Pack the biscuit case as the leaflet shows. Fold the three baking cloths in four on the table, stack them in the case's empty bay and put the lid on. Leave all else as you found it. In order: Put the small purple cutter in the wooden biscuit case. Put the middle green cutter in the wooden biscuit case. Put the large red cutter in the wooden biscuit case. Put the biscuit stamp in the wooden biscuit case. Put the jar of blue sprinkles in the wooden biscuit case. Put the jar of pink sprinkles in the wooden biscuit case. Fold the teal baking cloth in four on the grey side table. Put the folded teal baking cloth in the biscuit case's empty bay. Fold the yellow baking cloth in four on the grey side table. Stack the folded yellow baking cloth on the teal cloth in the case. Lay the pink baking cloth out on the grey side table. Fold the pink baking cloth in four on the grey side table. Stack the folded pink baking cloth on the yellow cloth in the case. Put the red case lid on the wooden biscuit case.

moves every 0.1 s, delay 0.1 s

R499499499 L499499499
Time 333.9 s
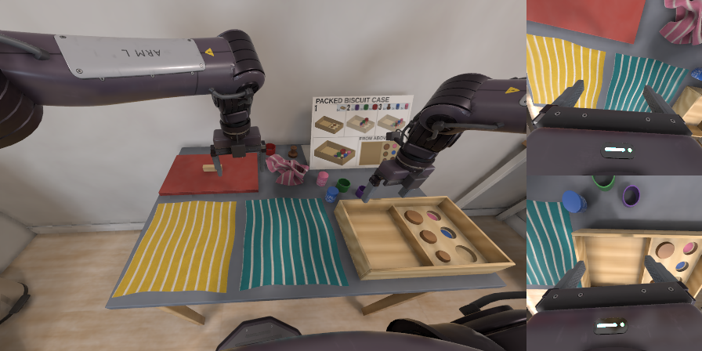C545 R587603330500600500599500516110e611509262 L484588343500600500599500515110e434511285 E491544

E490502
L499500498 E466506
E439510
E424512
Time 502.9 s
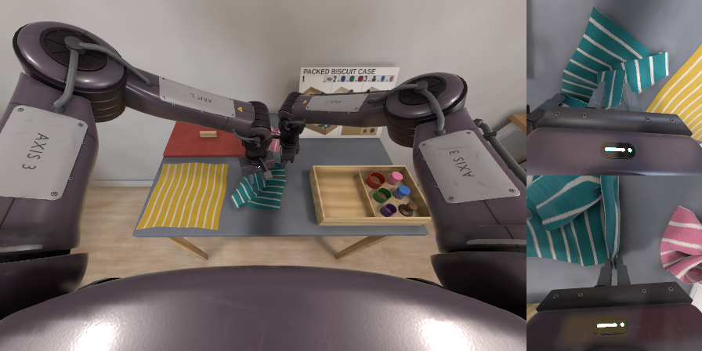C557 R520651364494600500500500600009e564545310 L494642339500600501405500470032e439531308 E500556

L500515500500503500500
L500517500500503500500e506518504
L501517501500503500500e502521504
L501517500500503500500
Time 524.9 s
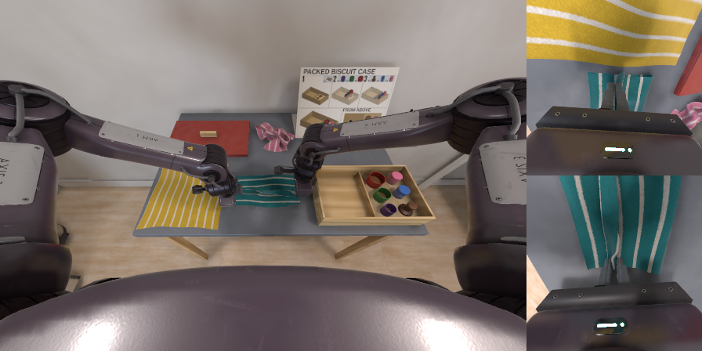C557 R533657332500600500499500600009e587543304 L470654331500594534499466594002e410544303 E500556

hold
hold
hold
R501500498500500500509 L500499499500500500506
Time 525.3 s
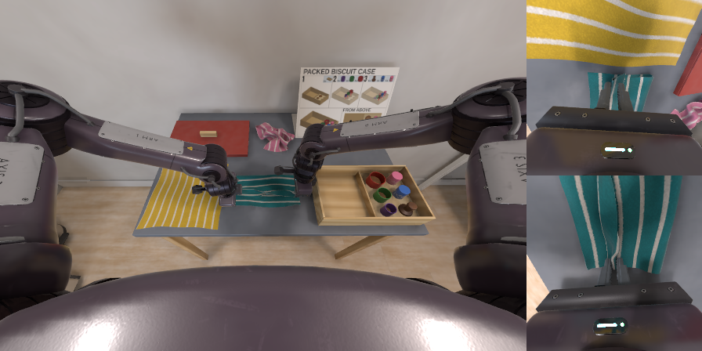C557 R533657332500600501499499600009e587543304 L470654331500594534499466594012e410544303 E500556

R501500497
R500500496500500500506 L500498499501500500506
R500500496 L500497499
R500500496500500500506 L500497499500500500506
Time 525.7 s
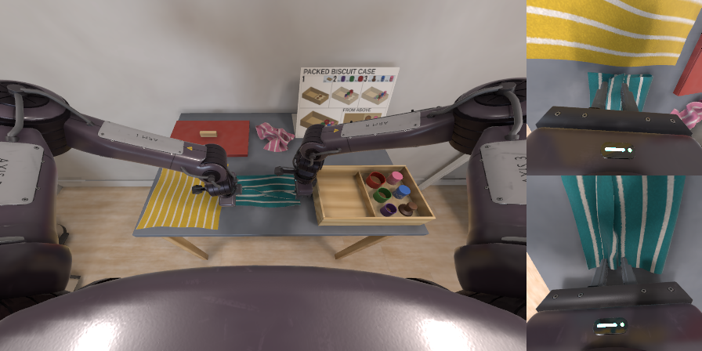C557 R534657331500600500499500600024e588543303 L470653331500594535499465594024e410544303 E500556

R500500495
R500500495500500500506 L500498499500500500506
R500500495 L500498499
R500500496500500499507 L500498499500500500506
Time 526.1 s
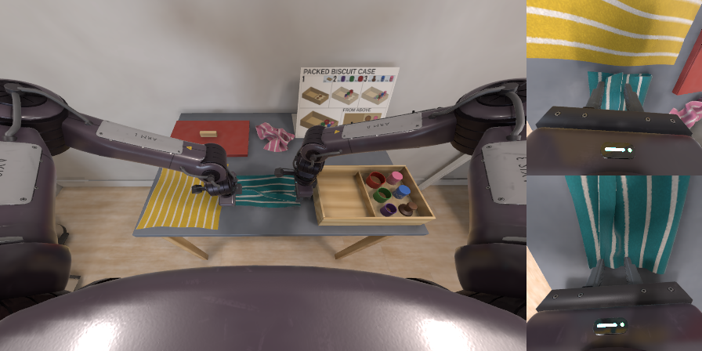C557 R534657330500600500499500600036e588543303 L470653331500594534499466594036e410543303 E500556

R500500496 L500498499
R500500495500500500500 L500497500
R500500495
R500500496e503509499 L500498499
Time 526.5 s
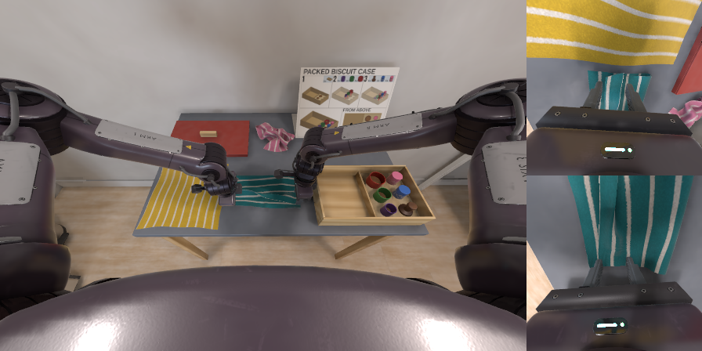C557 R534657328500600500499500600042e589543303 L470652331500594534499466594042e410543302 E500556

R500500497e503511499
R501500498e503507499
hold
hold
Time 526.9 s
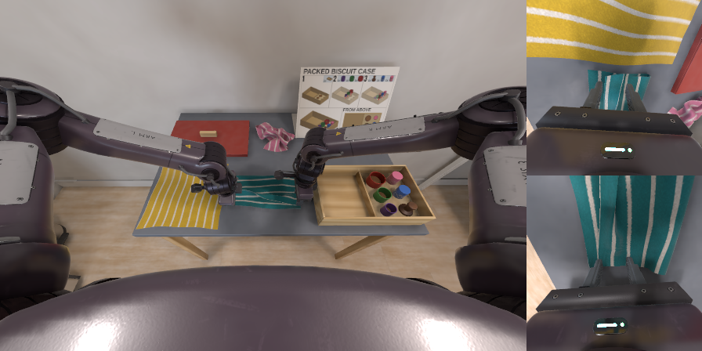C557 R534656327500600500499500600042e591546302 L470651331500594534499466594042e410542302 E500556

hold
R500498499 L500498500499498500500
R500494499 L500496501498495499500
R500489499 L501494503496492497500
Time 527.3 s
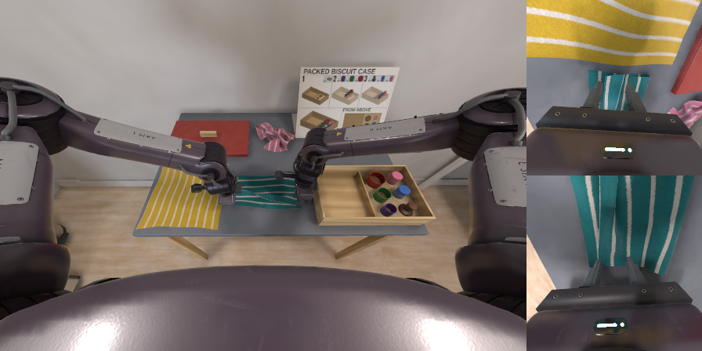C557 R534656327500600500499500600043e591546302 L470651331500594534499466594042e410543302 E500556

R499485500 L501492505494489496500
R498486502500502500500 L501493505494487496500
R497489504500505500500 L501495506495485497500
R498493505500508500500 L501498505496485497500
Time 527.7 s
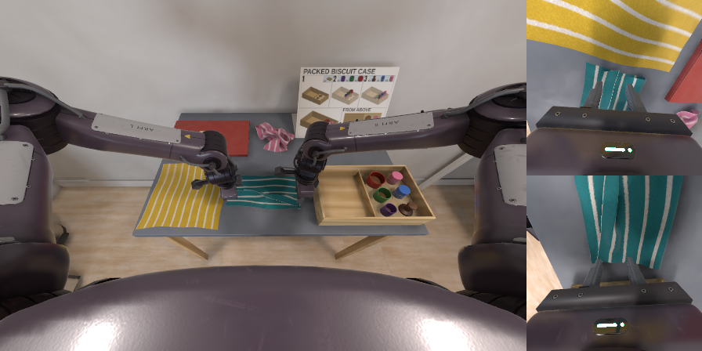C557 R533651328500600500500500600043e592543302 L471648333500596526481474595042e409542302 E500556

R497496505500511500500 L502498505497484497500
R496498505500512500500 L501499505498484498500
R496499506500512500500 L502500505498484498500
R496500507500512500500 L502500505497484498500
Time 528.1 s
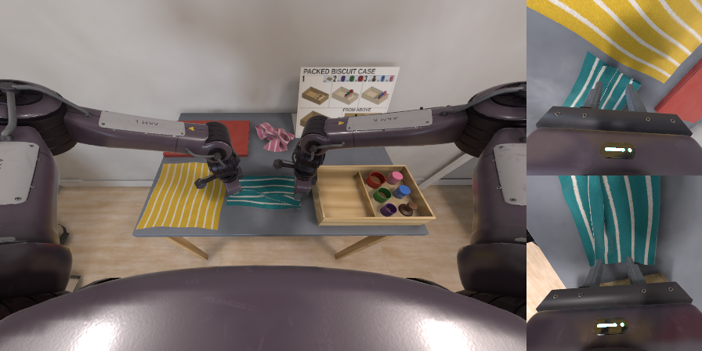C557 R532649330500600500515500599043e591544302 L471648336498598521458480588042e411544303 E500556

R496499507500512500500 L502499505498484498500
R496499507500512500500e492500504 L502500505498484499500
R496500507500512500500 L502500505498485498500
R496499507500512500500 L502500505498485498500
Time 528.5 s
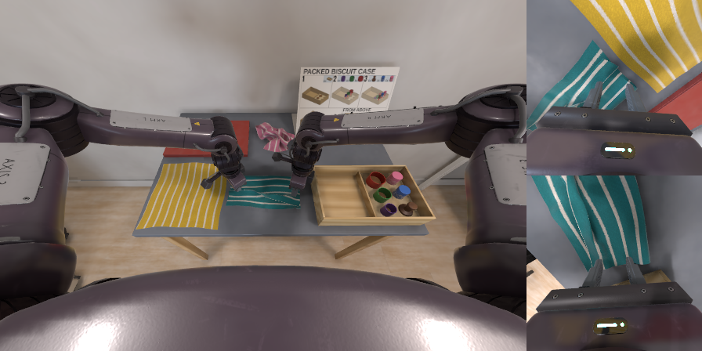C557 R530649334500600500533500594043e588545303 L472648338496599516437485576042e413546304 E500556

R496499506500512500500 L502500505498484498500
R496499506500511500500 L503499505498484498500
R496499507500511500500 L502499505498484498500
R496499507501512500500 L502500505497484498500
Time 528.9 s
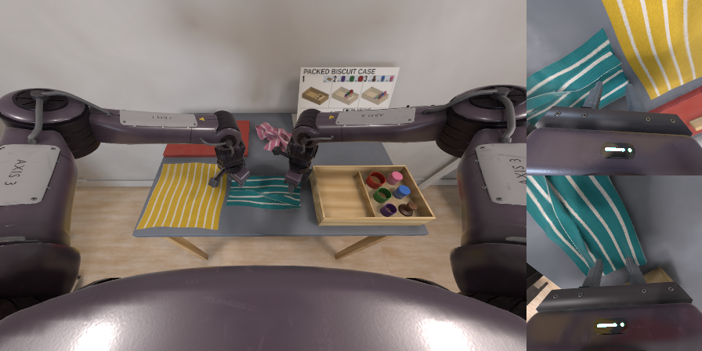C557 R528649337500600500550500587043e586546304 L473649341495599512420489559042e415548305 E500556

R495500506501512500500 L502500505497484498500
R496500507500512500500 L502500505498484498500
R496499507500512500500 L503499505498484498500
R496499507500512500500 L502500505498484498500
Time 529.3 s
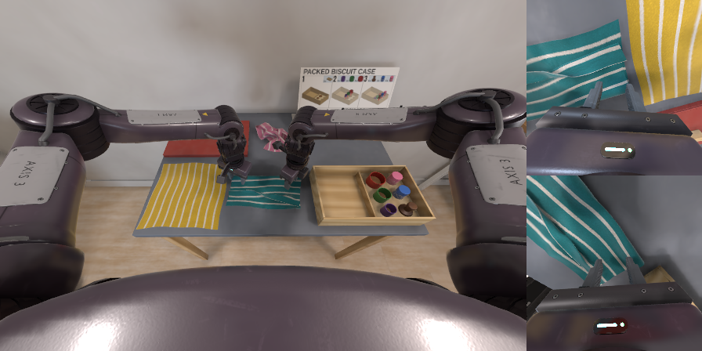C557 R527649340500600500563500578043e584548305 L474649343496600507409494540042e417551306 E500556

R496499506500512500500 L502500505498485498500e508502503
R496500506500512500500 L502500504498485498500
R497501506500511500500 L502501504498485498500
R497504505500510500500 L502505504498487498500
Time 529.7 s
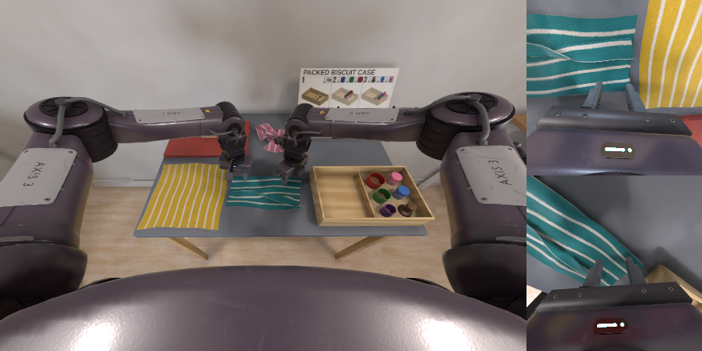C557 R525650344500600500578500563043e581550306 L475650346498600503401498515042e419553307 E500556

R497507504501508500500 L502507504499489499500
R498510502 L502510502
R499511500500501500500 L501512500
R500509499 L500509499500500500500
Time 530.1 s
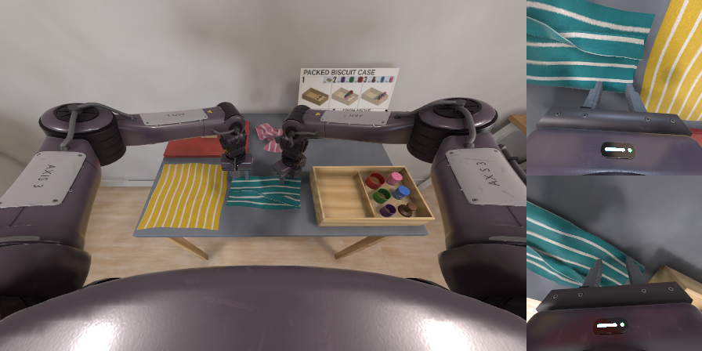C557 R524654346500600500584500553043e579553307 L476653348500600500400500499042e422556307 E500556

R500506499 L500505499
hold
hold
hold
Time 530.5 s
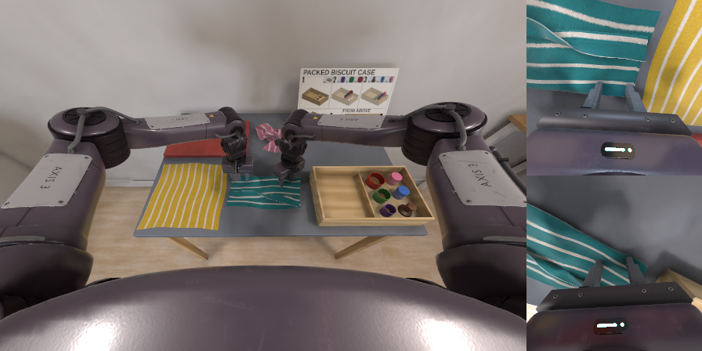C557 R523657346500600500585500553043e578555307 L476656348500600500400500499042e422557307 E500556

hold
hold
R501499499
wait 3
R500500499 L500500499
R500501499 L500501499
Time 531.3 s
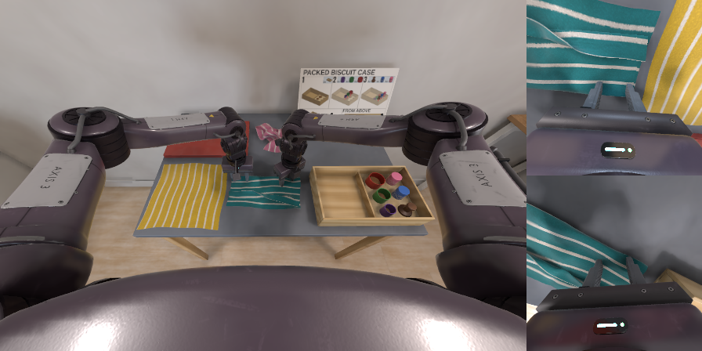C557 R524657346500600500585500553043e578555307 L476656348500600500400500499042e422557307 E500556

R500502499 L500502498
R500502498 L500503498
R500502498
L499501499
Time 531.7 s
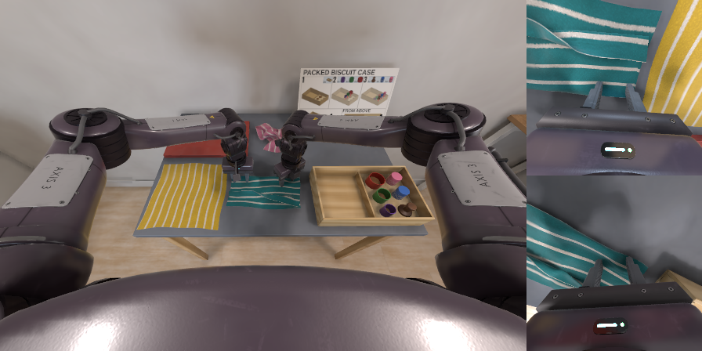C557 R524657346500600500585500553043e578555307 L476657348500600500400500499042e422558307 E500556

R500501499
L499501499500500500503
L500501499500500500503
L500501499500500500503
L499501499
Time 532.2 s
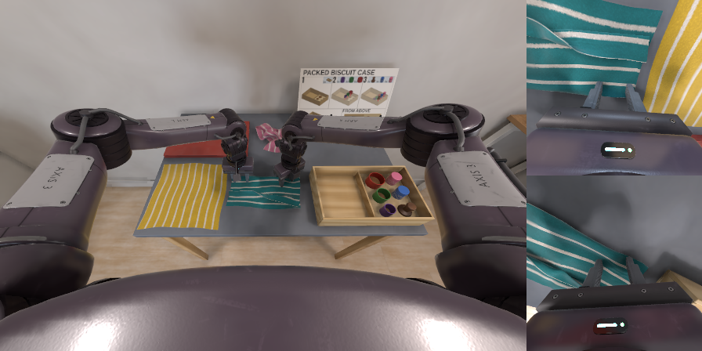C557 R524658346500600500585500553043e578556307 L476657349500600501400500499042e423558307 E500556

hold
L499501499500500499497
hold
hold
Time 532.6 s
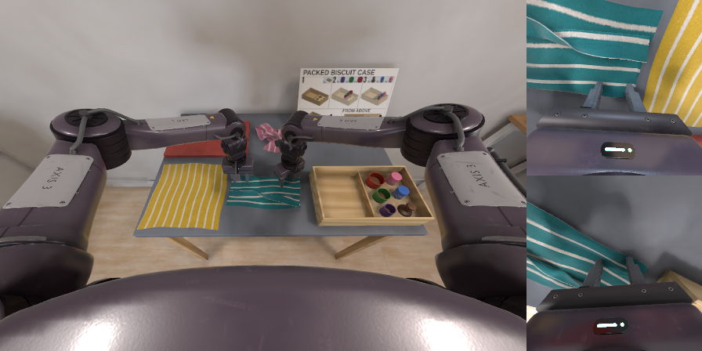C557 R524658346500600500585500553043e578556308 L476658349500600501400500499042e422558307 E500556

R500501495 L500501495
R501501491 L500501490
R501501484 L500501482499499500500
R501501477500499500500 L500501476499499500503
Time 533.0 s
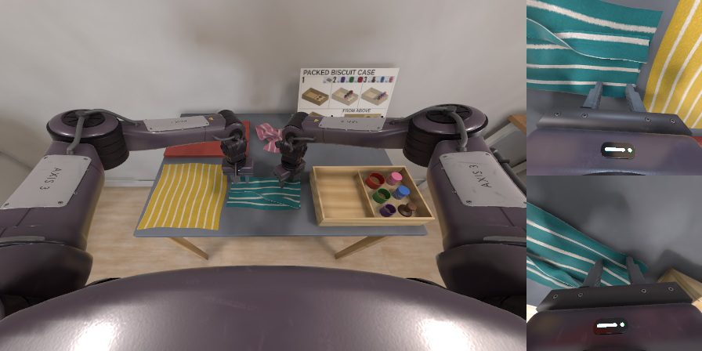C557 R524658344500600500585500553043e579556307 L476657346500600501400500499042e421558307 E500556

R501501473 L501501473500499500503
R502501472 L501501472500499500503
R502501472 L501501472500500500503
R501501472e507501497 L501501471499500499503
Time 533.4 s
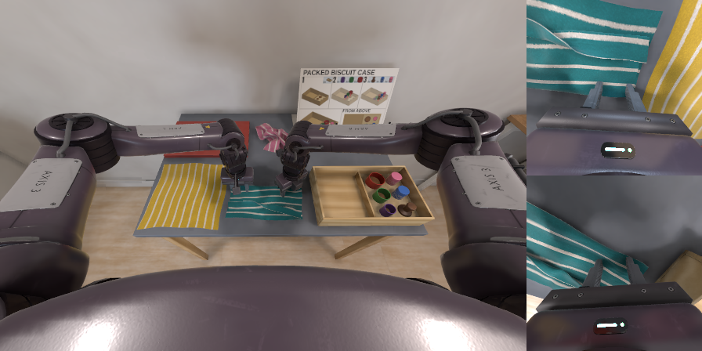C557 R524658333500600501584500554043e584556305 L477658335500600501400500498042e417559305 E500556

R501501473500499500500e507499497 L501501471499499499503
R501501473 L501501472500499500503
R502501472 L501501471500499500503
R502501472499499500500 L501501471499499500497
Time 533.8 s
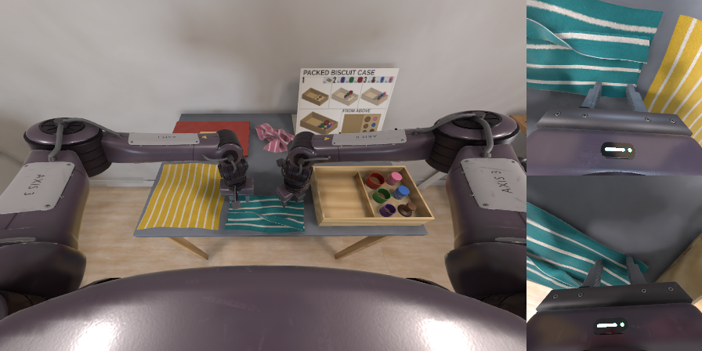C557 R525658322500600501584500555043e588556303 L477658324500600501400500497045e413560304 E500556

R502501472 L500501471
R502501473 L500501472
R501501473500499499500 L501501472
R501501474e502501499 L501501472500498500500e498502499
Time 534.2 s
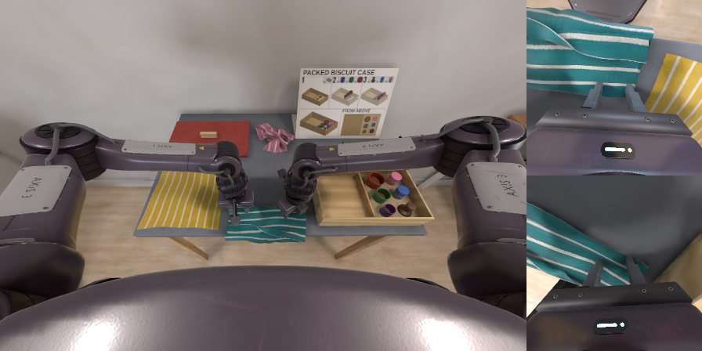C557 R525658311500600501583500555043e591557302 L478658312500600501400500496042e410561302 E500556

R501501477499498500500e503500499 L501501474
R501501480e502501499 L501501478499498499500
R501501485500499500500 L500501484499499499503
R501501491 L500501489500499500500
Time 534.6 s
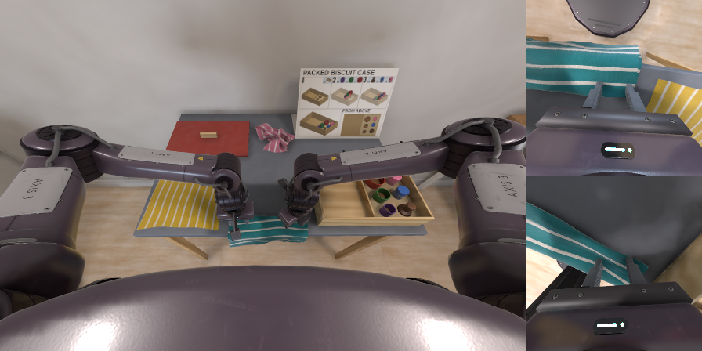C557 R526658303500600500582500557043e592558301 L478658303500600500400500494042e410562302 E500556

R500501495
R500501497
L499501499499500500503
L499501499500500500497
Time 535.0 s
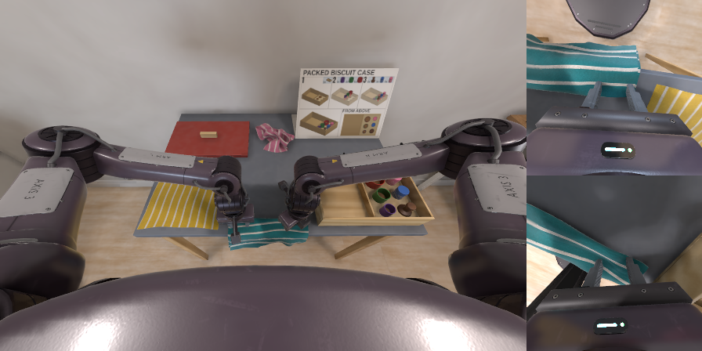C557 R526658302500600501582500557043e593558301 L478658301500600500400500494045e410563302 E500556

hold
hold
L499501499500500499509
hold
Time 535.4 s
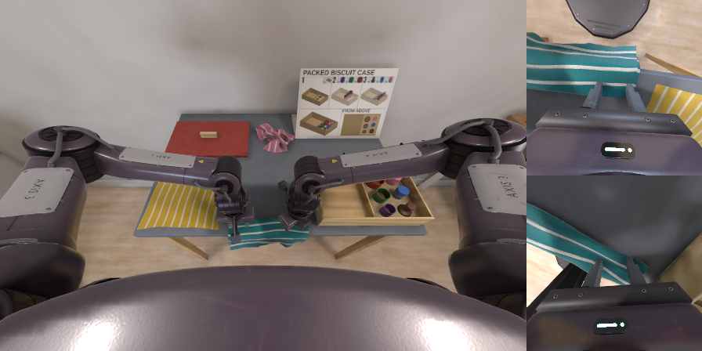C557 R526658301500600501582500557043e593558301 L478658301500600501400500494042e410563302 E500556

hold
hold
hold
hold
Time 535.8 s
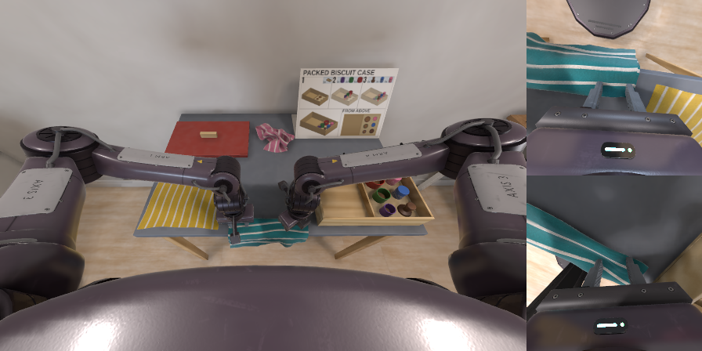C557 R526658301500600500582500557043e593558301 L478658301500600501400500494042e409563302 E500556

hold
hold
hold
hold
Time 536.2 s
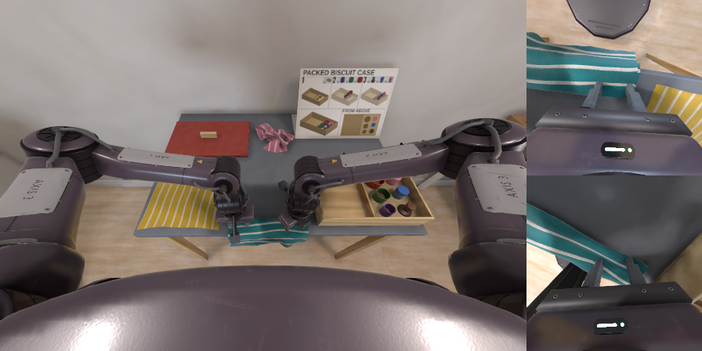C557 R526658301500600500582500557043e593558301 L478658301500600501400500494044e409563302 E500556

hold
hold
hold
hold
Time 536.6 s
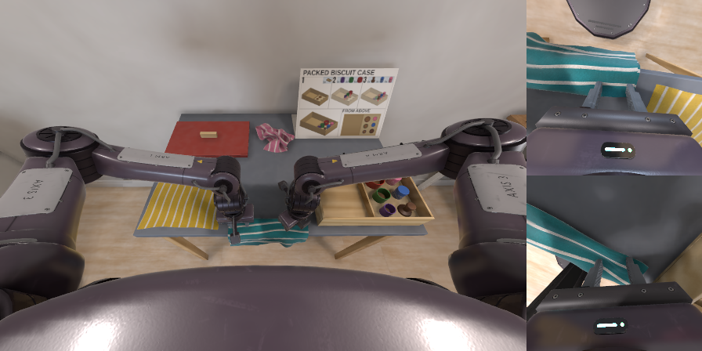C557 R526658301500600500582500557043e593558301 L478658301500600501400500494044e409563302 E500556

hold
hold
R500501501 L499501502
R499501505 L498501505
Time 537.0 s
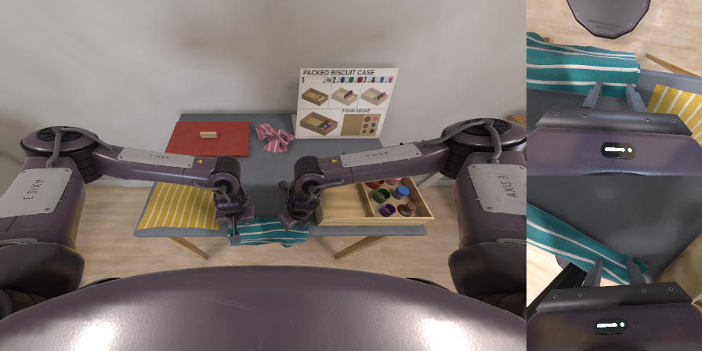C557 R526658302500600500582500557043e593558301 L478658301500600501400500494044e409563302 E500556

R498501512 L497501512
R497501518 L497501518
R496501521 L496501521500500500500
R496501521 L496501521
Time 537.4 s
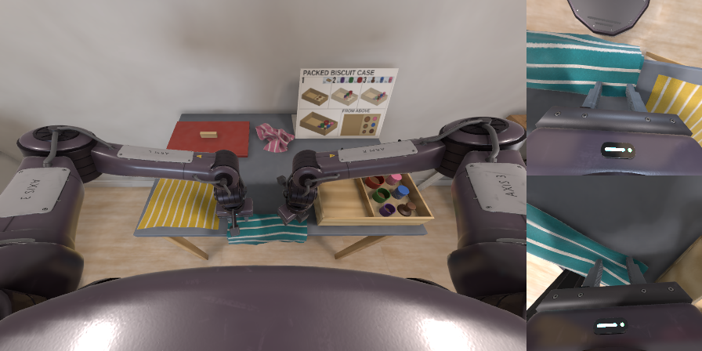C557 R525658308500600500582500557043e591558302 L477658307500600500400500494044e409562302 E500556

R497501521500499500500 L496501521
R497501521 L496501521500499500500
R496501521501499500500 L497501519
R496501521501498500500e490497505 L497501519500498499500
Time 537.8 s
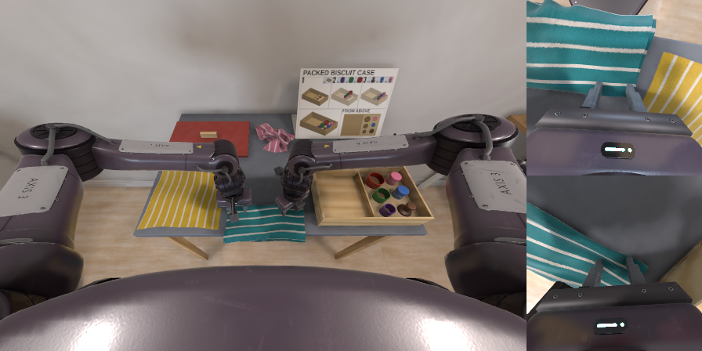C557 R523658317500600500581500558043e589557303 L476658316500600500400500493044e409561302 E500556

R497501522 L497501519
R497501522500498500500 L496501518501498500500
R497501521500496500500 L497501515501496500500
R497501521500495500500 L497501512500495500500
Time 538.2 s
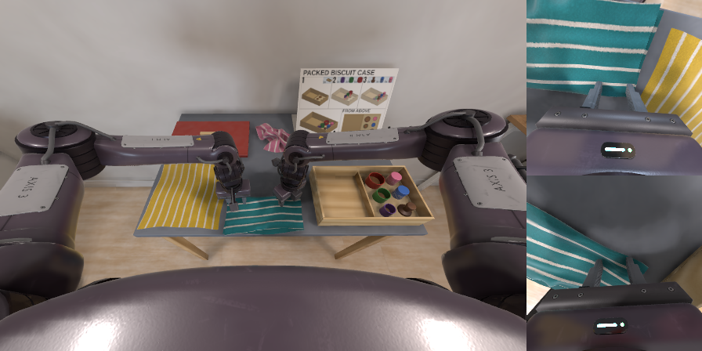C557 R522658326500600500579500561043e585556305 L474658324500600500401500490044e410560302 E500556

R497501522501494500500 L497501511500494500500
R497501521501493500500 L498501510500493499500
R497501521500493500500 L498501509501492499500
R496501521500492500500 L499501508501492500500
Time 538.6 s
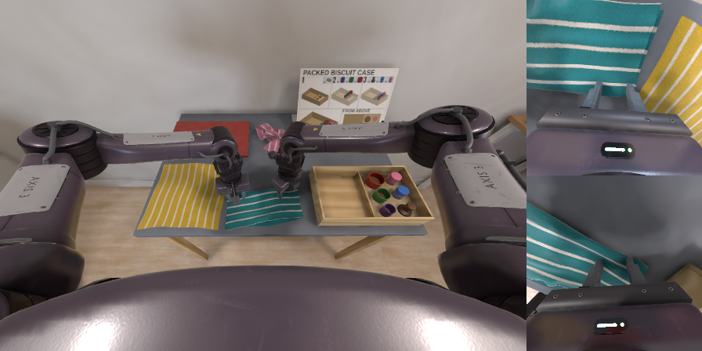C557 R520658335500600500573500568043e581556307 L473658329500600500402500480044e411561303 E500556

R496501521501491500500e484495505 L499501506500491500500
R496501521501490500500e483497505 L500501504500490500500
R496501521500489500500e481499505 L500501503500489500500
R495501519500489500500 L501501502500489499500
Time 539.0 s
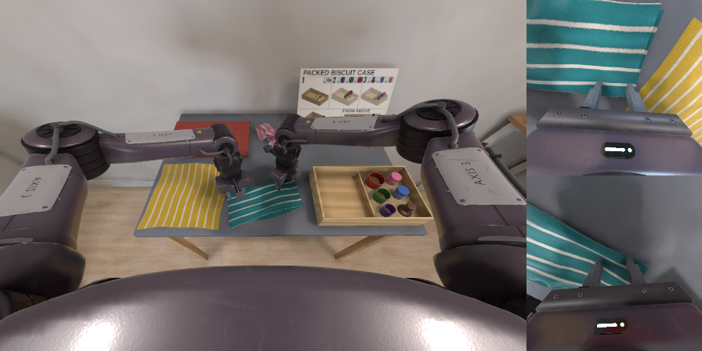C557 R519658345500600500563500578043e575554309 L473658331500600500406500467044e411561303 E500556

R495501519501488500500 L502501500500488499500
R495501517501487500500 L503501498500487500500
R495501516500487500500 L504501497500487500500
R494501515500487500500 L505501496501487500500
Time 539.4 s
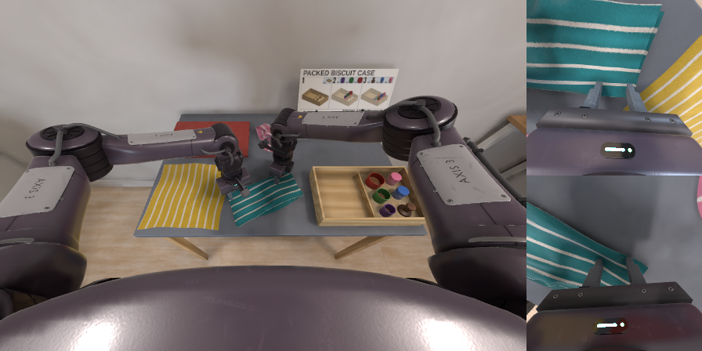C557 R516658352500600500548500588043e568554310 L474658331500600500413500450044e412563303 E500556

R494501514501487500500 L506501494501486500500
R494501512501487500500 L506501493500487499500
R494501509500488500500 L506501494500488499500e502502501
R494501508500489500500 L505501494500490500500e504501502
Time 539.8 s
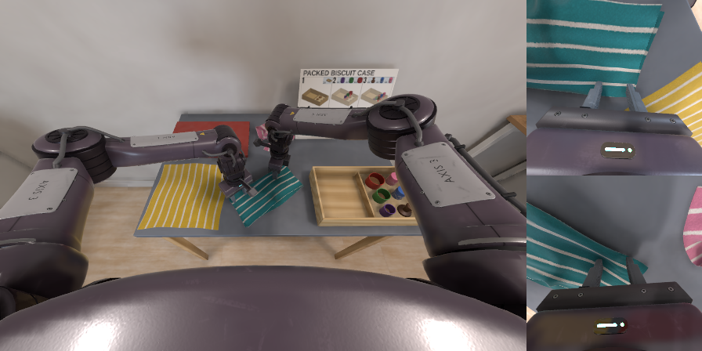C557 R514658358500600500530500595043e560554311 L476658330500600500425500434044e412564303 E500556

R496501505500492500500 L504501495500493500500e504499502
R498501503501496501500 L503501497500495500500e503497502
hold
R500501499500499500500
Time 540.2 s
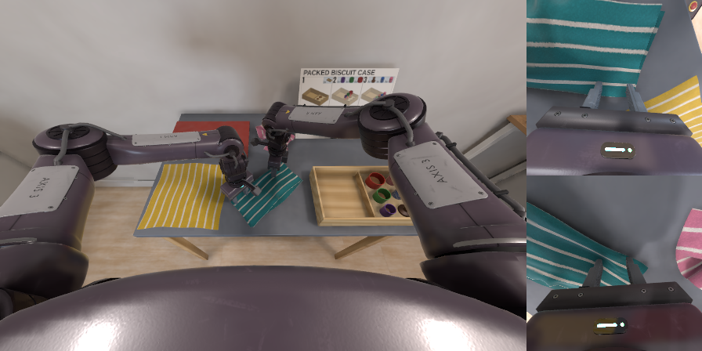C557 R512658361500600500521500598043e557553311 L477657328499600500431500427044e414563303 E500556

L501501498
hold
R501500499 L500501498500500499500
R501498499 L500498498
